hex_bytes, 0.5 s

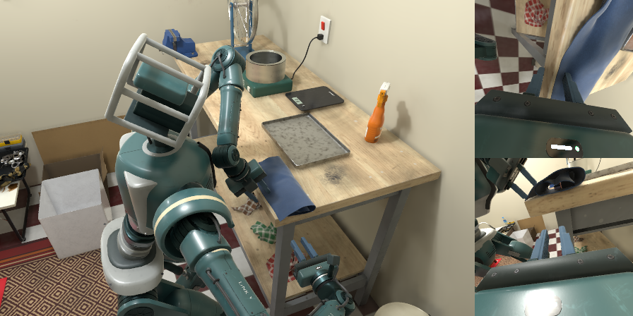R 171 829 665, -34 0 94, 94 0 34, 22. L 65 765 809, 50 85 17, 80 -53 29, 37. Base. Camera 1647, -1 61 79, 100 1 0

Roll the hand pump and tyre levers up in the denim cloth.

800800800800800800CD17F676079F800800800AA0800800800
